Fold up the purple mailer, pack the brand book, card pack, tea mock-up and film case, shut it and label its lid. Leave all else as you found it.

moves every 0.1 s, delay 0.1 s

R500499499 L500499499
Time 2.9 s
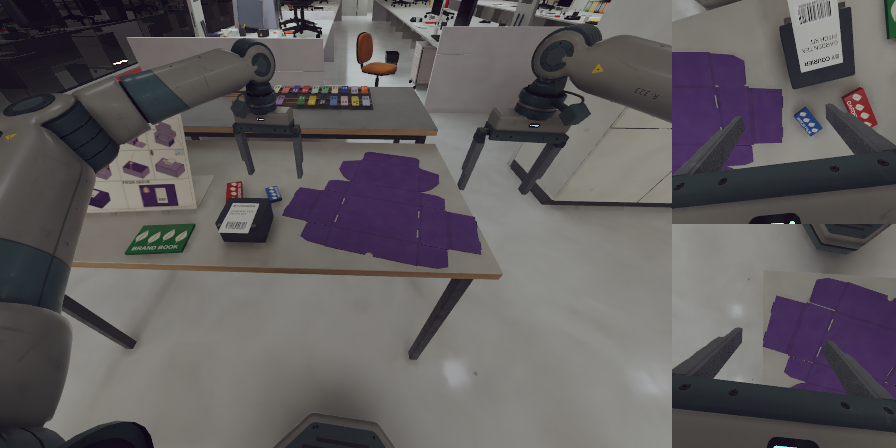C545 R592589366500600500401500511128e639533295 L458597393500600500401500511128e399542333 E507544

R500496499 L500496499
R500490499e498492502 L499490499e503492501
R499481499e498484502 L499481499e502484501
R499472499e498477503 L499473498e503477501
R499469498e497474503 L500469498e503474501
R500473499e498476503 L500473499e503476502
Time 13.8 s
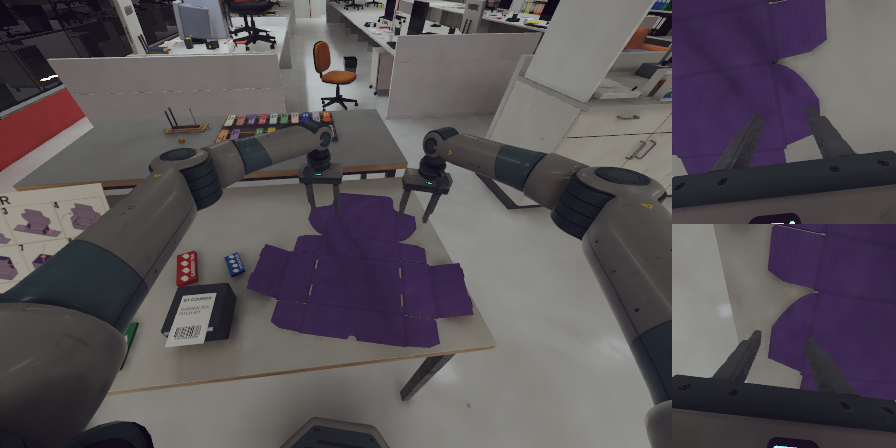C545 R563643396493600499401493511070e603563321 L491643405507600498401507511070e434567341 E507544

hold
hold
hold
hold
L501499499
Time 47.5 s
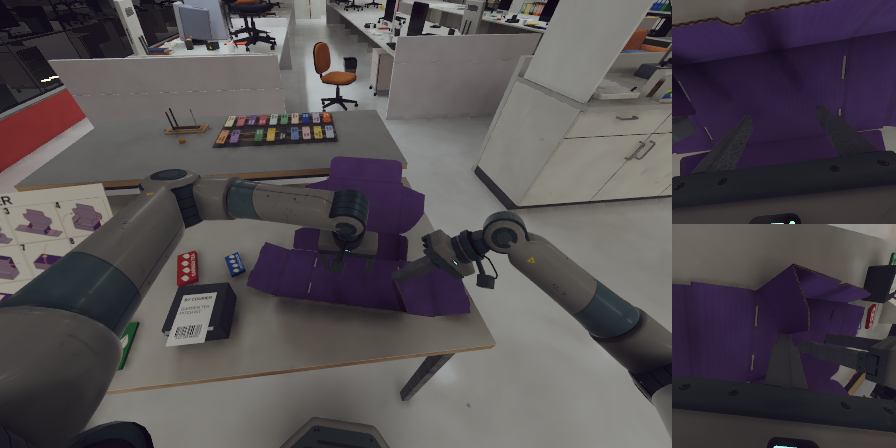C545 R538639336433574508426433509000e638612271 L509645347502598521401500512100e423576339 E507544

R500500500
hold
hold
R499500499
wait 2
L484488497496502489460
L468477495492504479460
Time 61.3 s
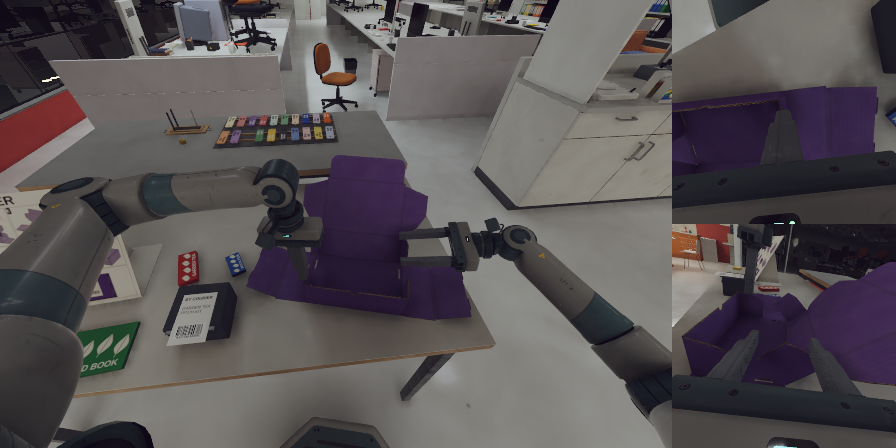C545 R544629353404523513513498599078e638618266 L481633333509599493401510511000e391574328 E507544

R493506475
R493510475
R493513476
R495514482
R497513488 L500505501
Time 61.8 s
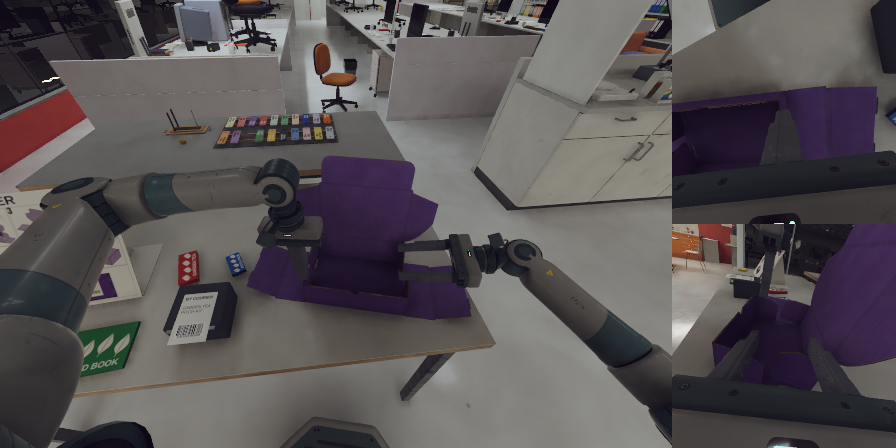C545 R541630343403523512512497599077e641618258 L481633334509599493401510511000e391574329 E507544

R499512495498500498500 L500494501
R500512499500500498500 L497483503502500498500
R501513501500500498500 L482478511508501490500e464498478
R501514500500500498500 L463480519515501482500e430516448
L447487524517501478500e414521425
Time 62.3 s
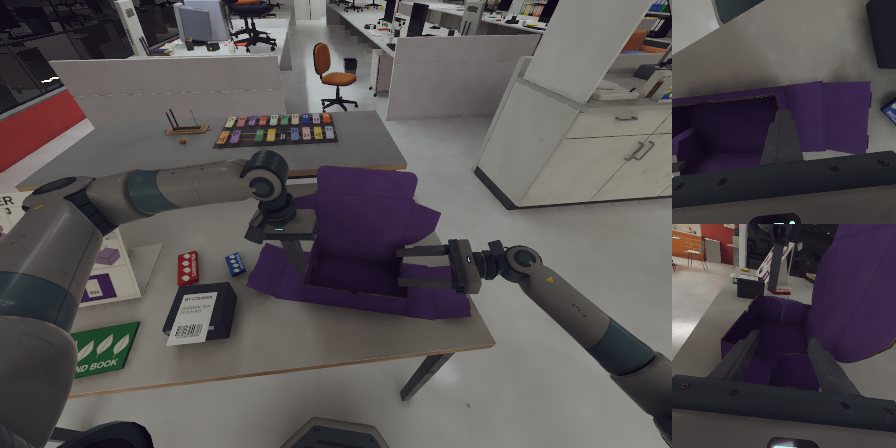C545 R540631340403522512511496599077e641619255 L479628335513599496402514512000e387572326 E507544

L440492525515501478500
R500514501500501497500 L439500522506501484500
L438508516496501490500
L439515512489501495500
L442517509486500497500
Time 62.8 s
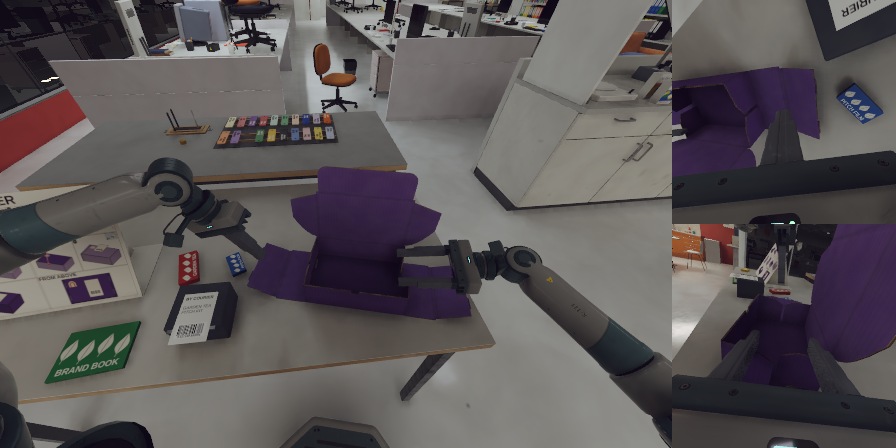C545 R541631341403522512512496599076e642620256 L451627345541591508410540517000e355575294 E507544

L460512505490500498500
L481505502
hold
hold
hold
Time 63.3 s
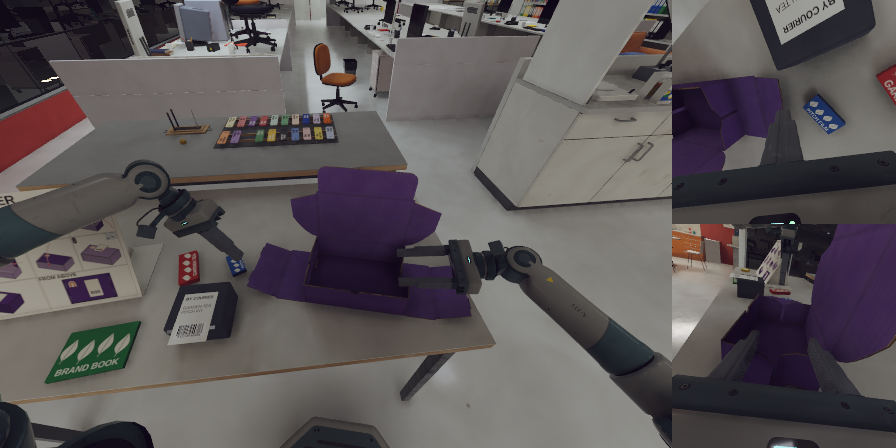C545 R541631341403522512512496599076e642620256 L437631347544590498411544512000e350573286 E507544

hold
hold
L501500501
hold
L501500501
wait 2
R501513503503501497512 L501521499499501500500
R501512505505501496500 L501539498
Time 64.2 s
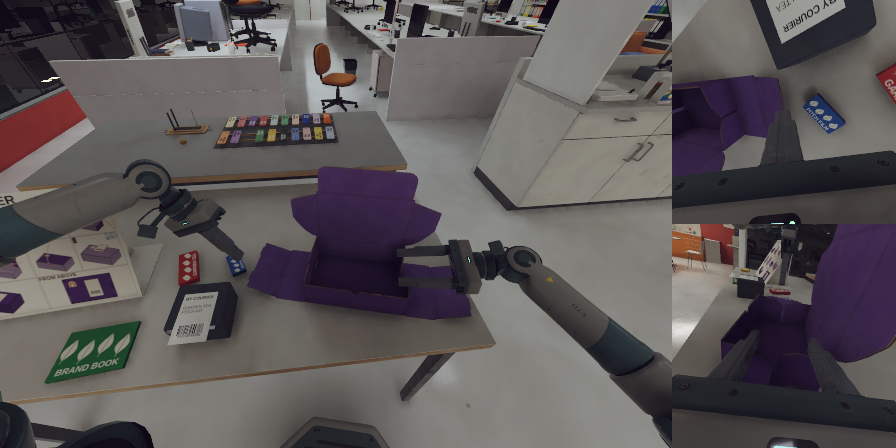C545 R541631341403522512512496599076e642620256 L438631347544590498411544512000e350573286 E507544

R501514503504500496500 L501544498
L504532499500500499500
L518519497500500495500
L534511495499500489500
L544507494498501486500
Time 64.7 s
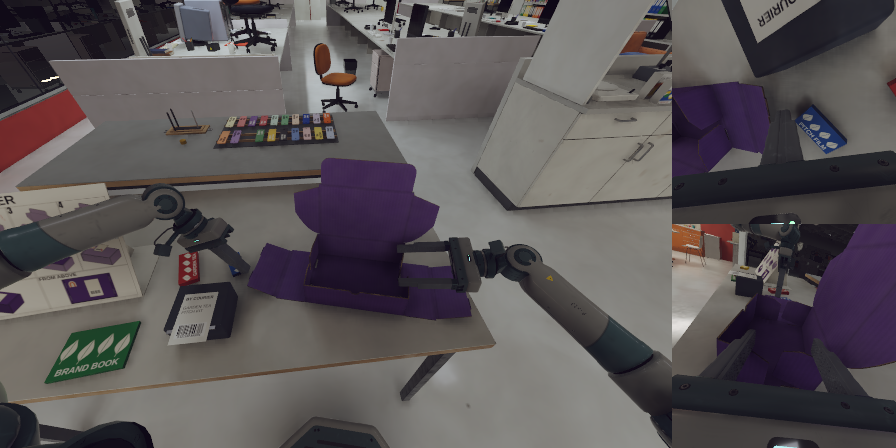C545 R541630342403522513511491599088e641620256 L440646346546589497412546513000e352579286 E507544

L544505494498501485500
L536503496499500489500e507512506
L524501497
L517503497
L513506497
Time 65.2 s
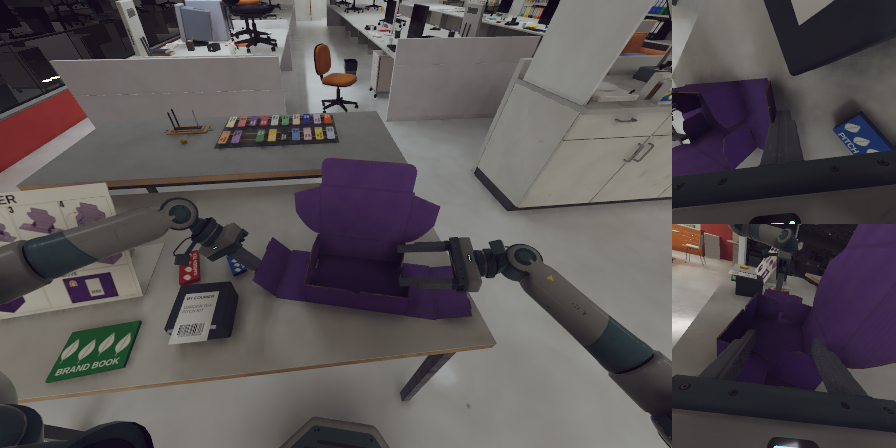C545 R541630342403522513512491599088e642619257 L455646345562579495422562512000e355584289 E507544

L513503497501500500500
L514498497503500501500
R500514500 L517489497507500503500
L519479498511500506500
L523471498514499507500
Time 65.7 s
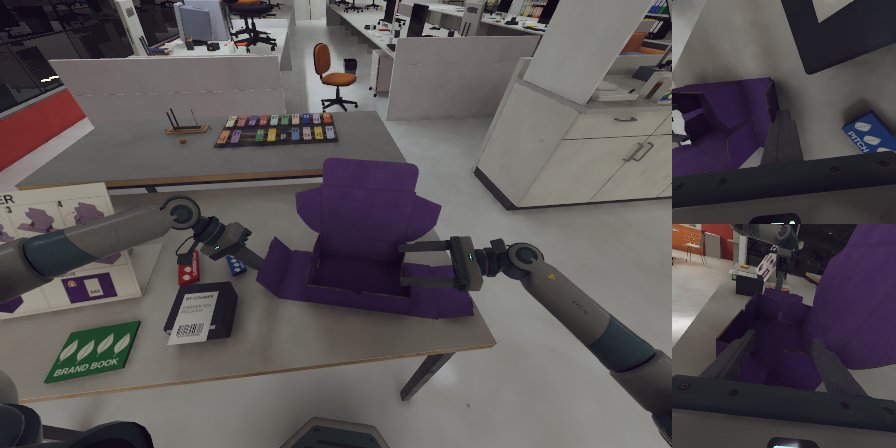C545 R542630342403523513511492599088e642619256 L457644344559581497420559513000e355583289 E507544

R498513498502501498500 L526470497514499507500
L531473496512499504500
L530479496510499502500
L520486497506499501500
hold
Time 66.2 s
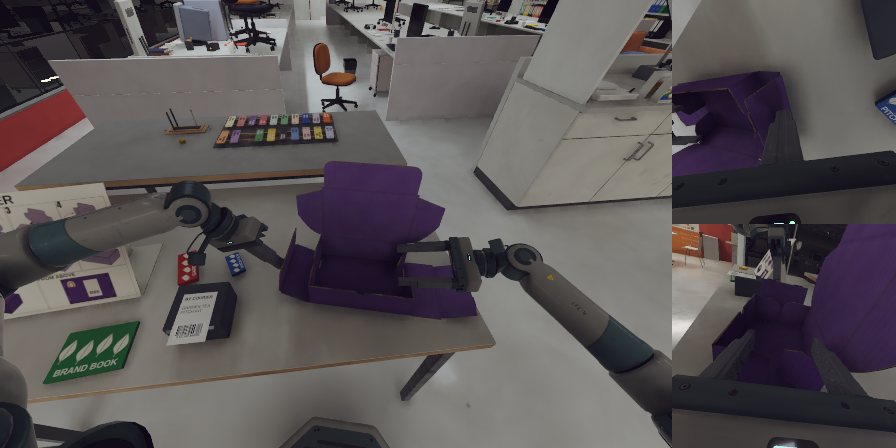C545 R541630342403522513512493599088e641619256 L467633343549586512414546522000e358582296 E507544

L504498499
hold
hold
hold
L491510501496500497500
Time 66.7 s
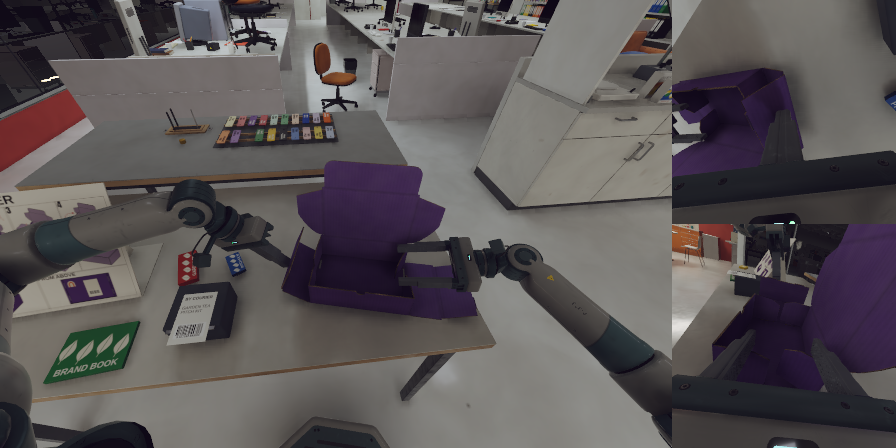C545 R541630342403522514512493599088e642619256 L469631342549586515414545522000e360582297 E507544

L481519502491500495500
L478525502487501492500
L481525501485501491500
L485528501487501492500
L487530502491500494500
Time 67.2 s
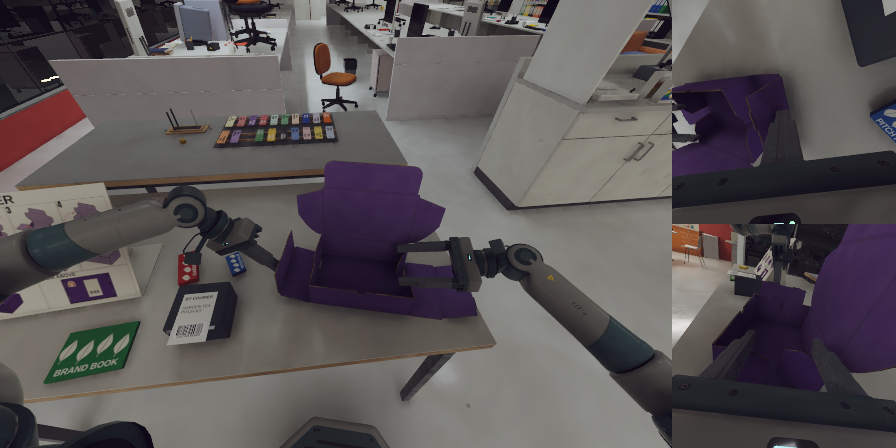C545 R541630342403522513512493599088e642619256 L463638343557582502418556516000e356583292 E507544

L494524501
L501515500498500499500
L504506499
L504501499500500500500
L505496499502500500500
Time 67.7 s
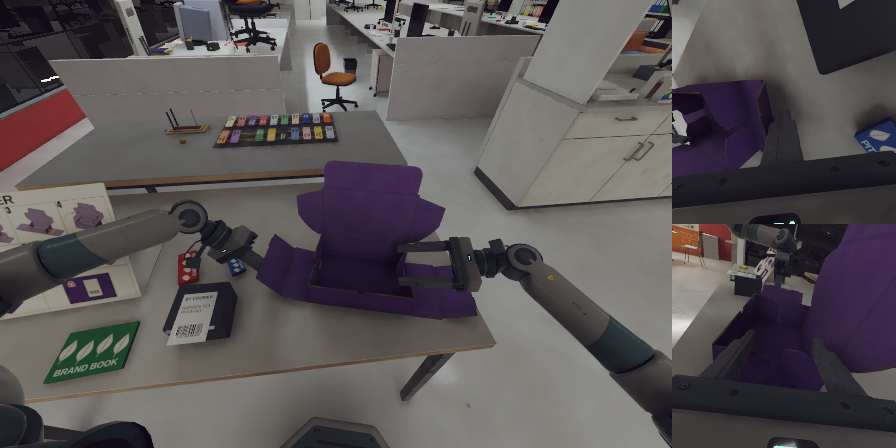C545 R541630342403522513512493599088e642619256 L460647343561579495422561512000e356587290 E507544

L507490499504500500500
L509482499507499503500
L512476499510499507500
L515473498511499509500
L519473498511499509500
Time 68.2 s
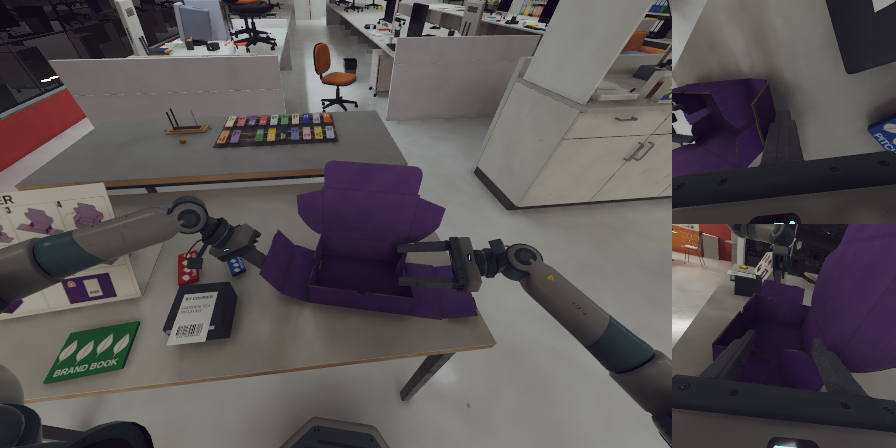C545 R541630342403522513512493599088e642619256 L463642343558581501420558516000e356585291 E507544

L523475497510499507500e513495521
L524478497509499505500
L517486497
L509493498502500501500
L503498499
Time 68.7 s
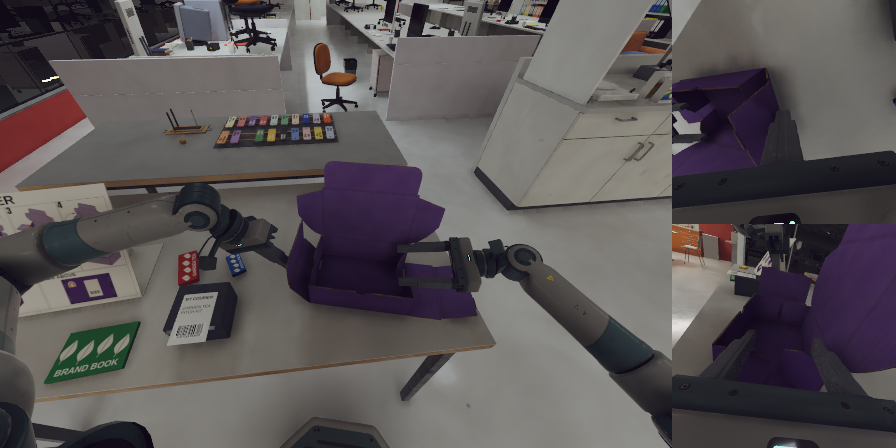C545 R541631342403522513512493599088e641619256 L472632342549586516414545522000e361583299 E507544

hold
hold
R499514494500500498484 L503499500502499505540
R498514491497500498500 L507497500505498511540
R499514493 L520496497505497513537
